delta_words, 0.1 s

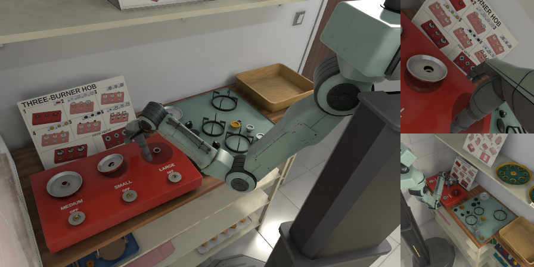R -165 773 790, 11 99 5, -62 3 79, 112, tips 19 -9 149, 31 122 150, 8 122 149, -13 48 80. Base. Camera 909, 6 65 76, 100 -9 0

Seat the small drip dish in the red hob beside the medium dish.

R left 25 up 2 near 11 tipaway 1 cw 8 tipright 2 close 1t500500500i500500500m500500500r500500500
